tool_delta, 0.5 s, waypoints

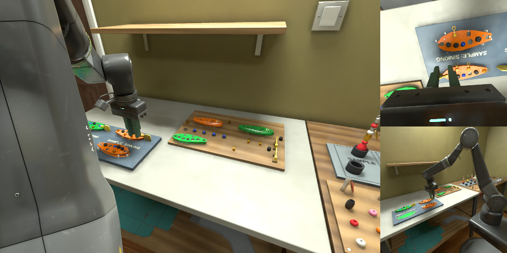R -206 352 535, 0 100 0, -90 0 44, 20. Base. Camera 421, -2 53 85, 100 3 0

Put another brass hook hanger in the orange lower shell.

R316419506500500519500 B500500500
